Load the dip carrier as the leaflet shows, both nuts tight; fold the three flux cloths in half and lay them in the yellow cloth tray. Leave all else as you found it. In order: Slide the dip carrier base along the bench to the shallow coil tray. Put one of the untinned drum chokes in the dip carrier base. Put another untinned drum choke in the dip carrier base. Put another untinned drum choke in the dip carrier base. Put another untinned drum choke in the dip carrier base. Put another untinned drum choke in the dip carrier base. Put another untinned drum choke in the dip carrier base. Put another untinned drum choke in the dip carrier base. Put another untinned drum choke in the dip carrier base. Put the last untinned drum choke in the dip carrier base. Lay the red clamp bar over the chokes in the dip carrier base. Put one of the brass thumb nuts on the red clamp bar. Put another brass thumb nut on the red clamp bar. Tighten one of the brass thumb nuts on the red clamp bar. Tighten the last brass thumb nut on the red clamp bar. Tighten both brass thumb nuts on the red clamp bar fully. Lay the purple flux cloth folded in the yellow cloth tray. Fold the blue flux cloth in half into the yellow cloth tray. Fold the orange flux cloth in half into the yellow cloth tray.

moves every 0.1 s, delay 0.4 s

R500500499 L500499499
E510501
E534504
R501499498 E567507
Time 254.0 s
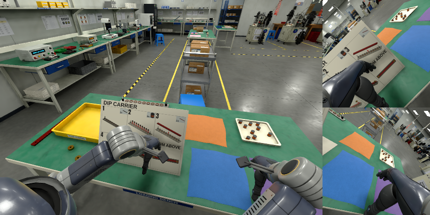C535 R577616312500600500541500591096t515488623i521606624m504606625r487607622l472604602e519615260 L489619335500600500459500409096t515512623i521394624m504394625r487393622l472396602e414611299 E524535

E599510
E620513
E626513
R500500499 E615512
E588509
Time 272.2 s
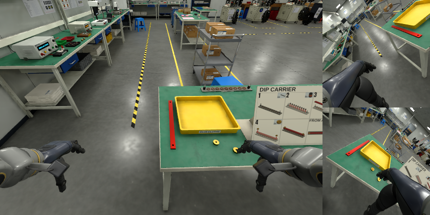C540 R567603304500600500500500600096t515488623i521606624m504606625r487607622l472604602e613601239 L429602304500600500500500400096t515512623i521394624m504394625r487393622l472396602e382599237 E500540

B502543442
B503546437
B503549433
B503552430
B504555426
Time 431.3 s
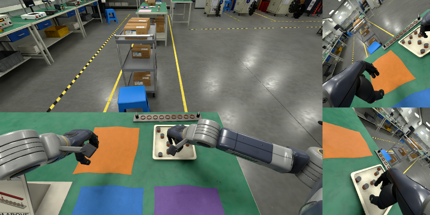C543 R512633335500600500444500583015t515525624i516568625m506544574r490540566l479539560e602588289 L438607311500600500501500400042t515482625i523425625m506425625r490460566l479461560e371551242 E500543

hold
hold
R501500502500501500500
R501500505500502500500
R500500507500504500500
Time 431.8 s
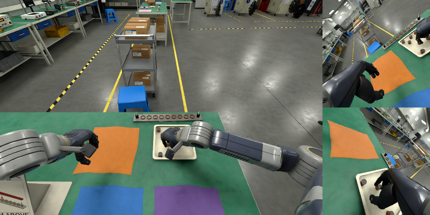C543 R508638335500600500436500577015t515525624i516568625m506544574r490540566l479539560e600589291 L438607311500600500501500400042t515482625i523425625m506425625r490460566l479461560e371551242 E500543

R500500509500505500500
R501500512500506500500
R501501515500507500500
R500501514500507500500
R500500510500506500500e494499506
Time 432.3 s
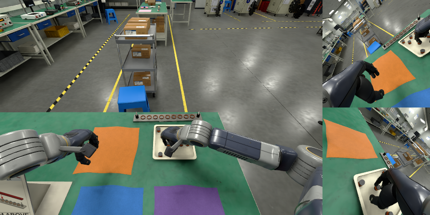C543 R508638337500600500438500579015t515525624i516568625m506544574r490540566l479539560e599590291 L438607311500600500501500400042t515482625i523425625m506425625r490460566l479461560e371551242 E500543

R501500507500505500500e497498504
R501500505
R500499503500501500500
hold
hold
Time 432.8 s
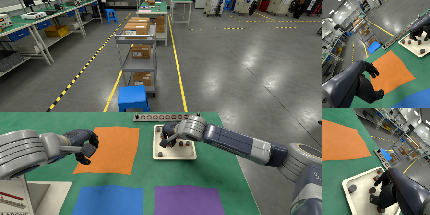C543 R508638344500600500448500586015t515525624i516568625m506544574r490540566l479539560e595590294 L438607311500600500501500400042t515482625i523425625m506425625r490460566l479461560e371551242 E500543

R501500499
hold
R501502499
R501505499
R501506499501500501500
R501506499
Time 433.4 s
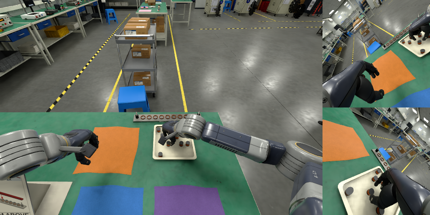C543 R508638346500600499450501587015t515525624i516568625m506544574r490540566l479539560e594590295 L438607311500600500501500400042t515482625i523425625m506425625r490460566l479461560e371551242 E500543

R501506499
R501506499
R501506499
R501506500
hold
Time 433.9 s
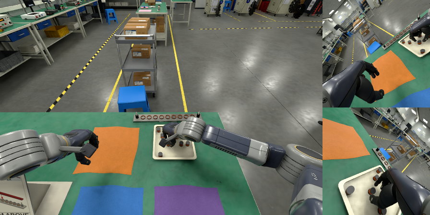C543 R508641346499600500450499587015t515525624i516568625m506544574r490540566l479539560e595592293 L438607311500600500501500400042t515482625i523425625m506425625r490460566l479461560e371551242 E500543

hold
hold
hold
hold
R500499499
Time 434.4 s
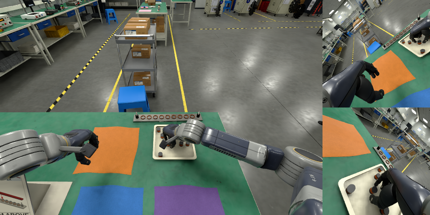C543 R508644346499600500450500587015t515525624i516568625m506544574r490540566l479539560e594593292 L438607311500600500501500400042t515482625i523425625m506425625r490460566l479461560e371551242 E500543

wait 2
Rt500505500i499496500
R500500499500501499500i500496500
Rt500505500i500495500
Rt500504500i501495500
R501499499t500504500i500495500
Rt500501500i500498500
Rt500505498i500495498m500500499r500500499l500500499
Rt501508497i502491497m500500497r500500497l501500497
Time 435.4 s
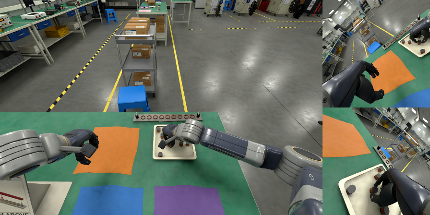C543 R508644346500600500451500587008t515530624i515563626m506543574r490540566l479539560e594593293 L438607311500600500501500400042t515482625i523425625m506425625r490460566l479461560e371551242 E500543

Ri501492497
Rt501509498i501492498m500500497r500500497l501501497
Rm500500497r500500497l501500497
Rm500500497r500500497
Rm500500497r500500497l500500498
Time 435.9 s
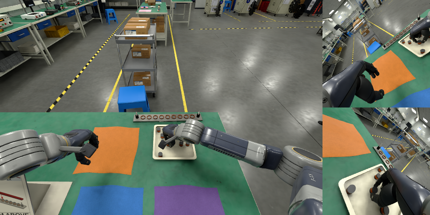C543 R508644346500600500451500587006t515531624i516561625m506544572r490540564l479539558e594593293 L438607311500600500501500400042t515482625i523425625m506425625r490460566l479461560e371551242 E500543

hold
Ri501491497m500500497r500501497l500500498
hold
Rm500500497l500501498
R500495499
R500490499m500501498r499501499
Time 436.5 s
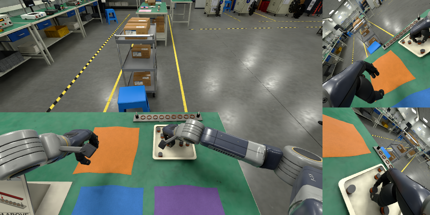C543 R508644346500600500451500587006t515532624i515561626m506544568r490540559l479540554e594593293 L438607311500600500501500400042t515482625i523425625m506425625r490460566l479461560e371551242 E500543

R501485499
R500481500m500501498l500501499e501488507
R494481507r500501499
R488484514
R484487519
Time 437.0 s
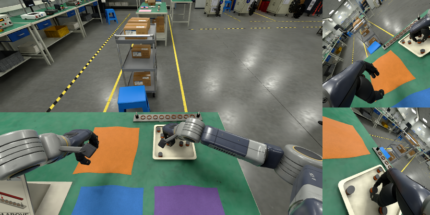C543 R508641346500600500451500587006t515531624i515561625m507545564r490541557l479541552e594593293 L438607311500600500501500400042t515482625i523425625m506425625r490460566l479461560e371551242 E500543

R482489521
R482493522
R482497522
R481499522501499500500e478492514
R481499523
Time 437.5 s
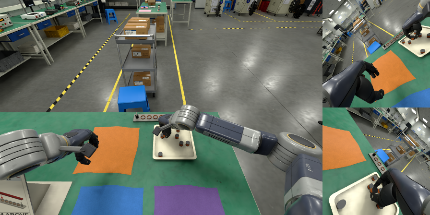C543 R502632353500600500451500587007t515531624i515561625m507545562r490542556l478542551e590587300 L438606311500600500501500400042t515482625i523425625m506425625r490460566l479461560e371551242 E500543

R481499523
R481499522
R482499522
R482499523
R481499523
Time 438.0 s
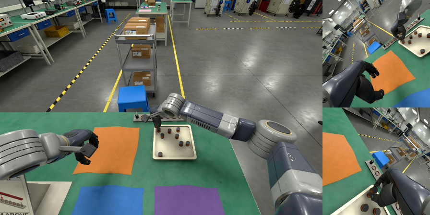C543 R492631366501600500450500587007t515531624i515561625m507545562r490542556l478542551e577583308 L438606311500600500501500400042t515482625i523425625m506425625r490460566l479461560e371551242 E500543

R482499522
R483502522e470493504
R484505520
R487508517
R490511513
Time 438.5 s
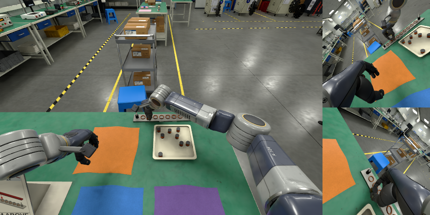C543 R481631379501600500450500587007t515531624i515561625m507545562r490542556l478542551e562580313 L438606311500600500501500400042t515482625i523425625m506425625r490460566l479461560e371551242 E500543

R493510509
R496506505
R498502502
hold
hold
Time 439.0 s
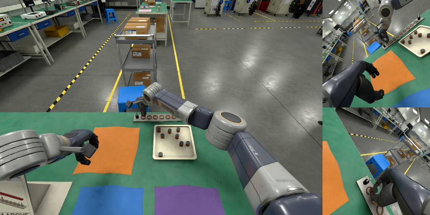C543 R473636389501600500450500587007t515531624i515561625m507545562r490542556l478542551e546579314 L438607311500600500501500400042t515482625i523425625m506425625r490460566l479461560e372551242 E500543

R502499499
hold
hold
hold
R502499498
hold
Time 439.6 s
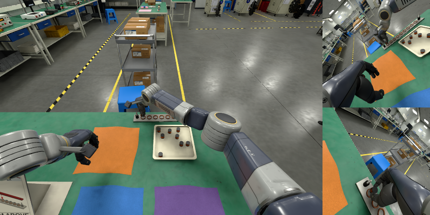C543 R472637390500600500450500587007t515531624i515561625m507545562r490542556l478542551e542579313 L438607311500600500500500400042t515482625i523425625m506425625r490460566l479461560e372551242 E500543

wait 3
R501500499
R502501499
R502502499
R502503499
R502504499
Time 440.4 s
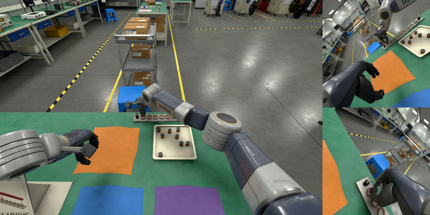C543 R472638390500600500450500587007t515531624i515561625m507545562r490542556l478542551e542579313 L438607311500600500501500400042t515482625i523425625m506425625r490460566l479461560e372551242 E500543

R502504499
R502504499
R502504498
R501503498
R501502499
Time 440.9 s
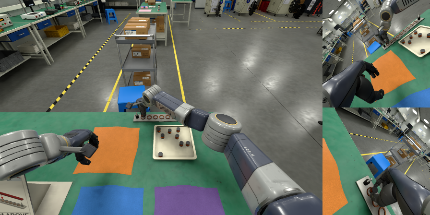C543 R473639390500600500450500587007t515531624i515561625m507545562r490542556l478542551e542580313 L438607311500600500501500400042t515482625i523425625m506425625r490460566l479461560e372551242 E500543

R501501499
hold
hold
hold
R501500499
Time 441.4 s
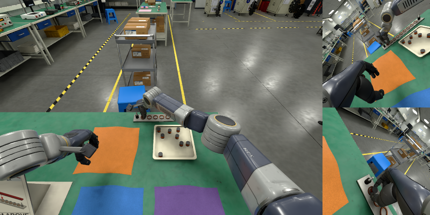C543 R473642390500600500450500587007t515531624i515561625m507545562r490542556l478542551e542581313 L438607311500600500501500400042t515482625i523425625m506425625r490460566l479461560e371551242 E500543

R501501499
R501502499
R501501499
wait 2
Rt500504499i501496499
Rt500499500i500499500
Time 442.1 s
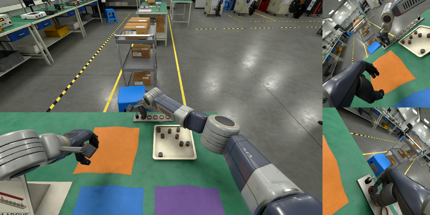C543 R473643391500600500450500587007t515531624i515561625m507545562r490542556l478542551e542582313 L438607311500600500501500400042t515482625i523425625m506425625r490460566l479461560e372551242 E500543

Rt500498500i500502500
Rt500497500i499503500
Rt500497500i500504500
Rt500497500i500504500
Ri500503500
Rm500500501r500500501l500500501
Ri500501500m500499505r500500503l500499504
Rm500498507r500499504l500499503
R501499499m500498507r500498507l501498505
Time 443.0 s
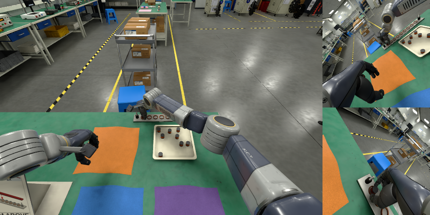C543 R473643391500600500450500587014t515527624i515566625m507545562r490542556l478542551e542582313 L438607311500600500501500400042t515482625i523425625m506425625r490460566l479461560e372551242 E500543

Rm500500504r500499505l500500503
R501497499m500501504l500500503
R501492499r500500502l500500502
R502488497r500500502
R504486492m499500502
R507486485r500500501l501500501
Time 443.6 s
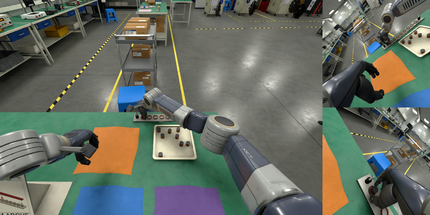C543 R473643391500600500450500587014t515526624i515568625m507543570r490540563l478540556e542582313 L438607311500600500501500400042t515482625i523425625m506425625r490460566l479461560e372551242 E500543

R510488477e530498501
R513492471500496501500m500500501l501499501e534501500
R514496470500490500500
R513500470499486500500
R512501471499483500500
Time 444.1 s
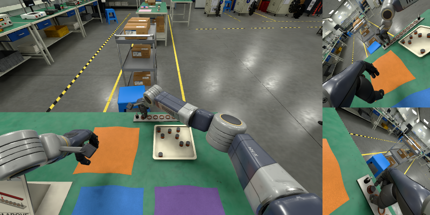C543 R474637388500600501450500587015t515526624i515568625m506544574r490541565l478540559e548581313 L438607311500600500501500400042t515482625i523425625m506425625r490460566l479461560e372551242 E500543

R512500471499483500500
R513500471500483500500e526506491
R513500470500483500500e524505491
R513500471499484500500e522506490
R513500471499484500500e520506490
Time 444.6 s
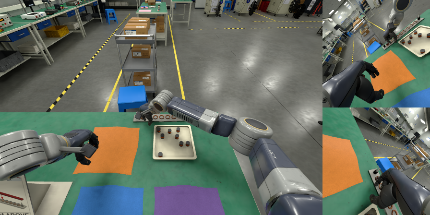C543 R481636372500600501434499576014t515526624i515568625m506544574r490540566l479539559e565584311 L438607311500600500500500400042t515482625i523425625m506425625r490460566l479461560e371551242 E500543

R513501471499483500500e519506489
R513501471500483500500e517506489
R513500471500484501500e516505489
R513501471499485500500
R513502471499487500500
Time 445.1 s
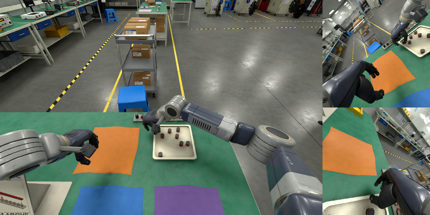C543 R488636356500600501414500551014t515526624i515568625m506544574r490540566l479539559e579587306 L438606311500600500500500400042t515482625i523425625m506425625r490460566l479461560e371551242 E500543

R511503473500491500500
R510504476
R508505481
R506504486
R504502491e505499497
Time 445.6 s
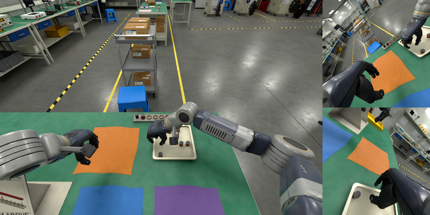C543 R494637341499600500403499524014t515526624i515568625m506544574r490540566l479539559e588591299 L438607311500600500501500400042t515482625i523425625m506425625r490460566l479461560e371551242 E500543

hold
hold
hold
hold
hold
